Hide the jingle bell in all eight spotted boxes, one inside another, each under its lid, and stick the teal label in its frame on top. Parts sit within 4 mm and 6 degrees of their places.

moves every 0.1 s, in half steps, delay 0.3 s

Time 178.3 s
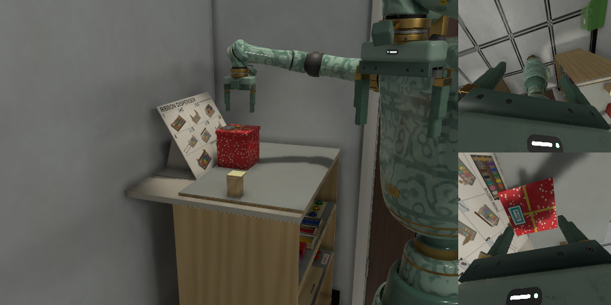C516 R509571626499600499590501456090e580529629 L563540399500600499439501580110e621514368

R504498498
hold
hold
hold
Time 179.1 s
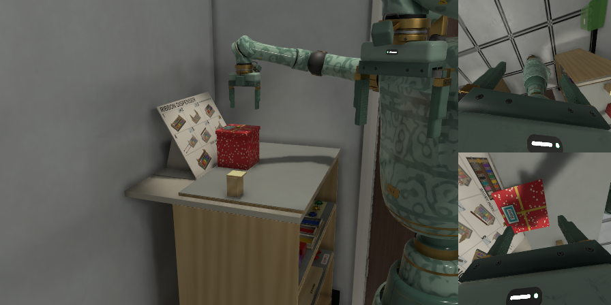C516 R512569624500600499590500456090e584529631 L563540399500600499439501580110e621514368

hold
hold
hold
hold
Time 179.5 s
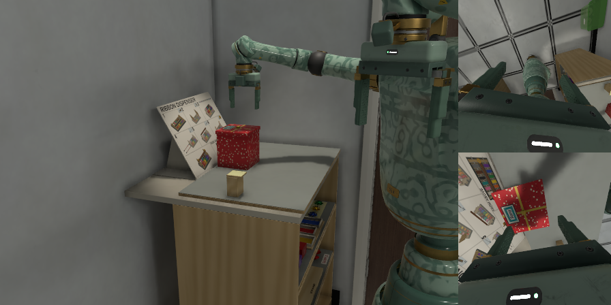C516 R512569624500600499590500456090e584529631 L563540399500600499439501580110e621514368

done
